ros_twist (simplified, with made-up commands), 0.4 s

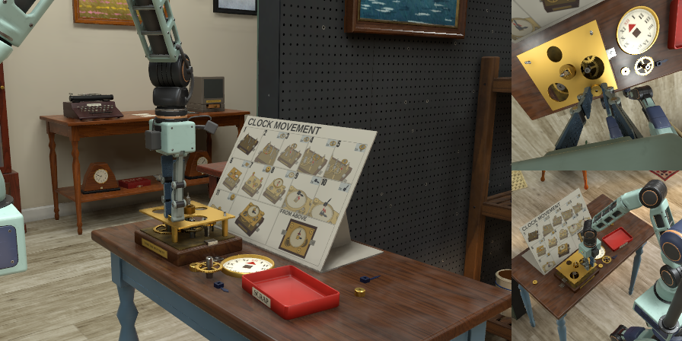R 430 142 103, 0 0 -100, -1 -100 0, 23. Base. Camera -32 -847 395, 55 81 -19, 83 -56 1

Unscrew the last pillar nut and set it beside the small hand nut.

twist: {linear: {x: 0.001, y: 0.001, z: 0.000}, angular: {x: -0.01, y: -0.01, z: 2.11}}
gripper: {position: 0.019}
cmd_vel: {linear: {x: 0.000, y: 0.000}, angular: {z: 0.000}}
